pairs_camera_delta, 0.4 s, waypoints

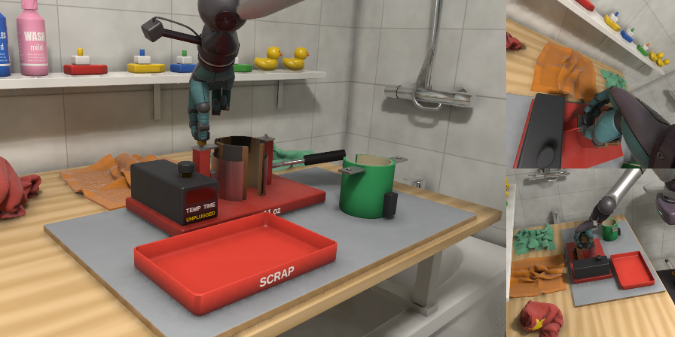R -92 -66 841, -4 96 26, -24 -27 93, 24, tips 15 26 125, 24 65 125, 6 66 125, -10 40 66, -22 39 59. Camera 324, 4 -96 -26

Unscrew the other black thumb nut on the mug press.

position x=+1 y=+1 z=+0 rotation rx=+1.7 ry=-41.4 rz=-12.1 grip=-17 thumb thumb_x=+2 thumb_y=+17 thumb_z=-5 index index_x=-1 index_y=-9 index_z=-2 middle middle_x=+0 middle_y=-8 middle_z=-3 ring ring_x=+0 ring_y=+0 ring_z=-5 little little_x=+1 little_y=+1 little_z=-3
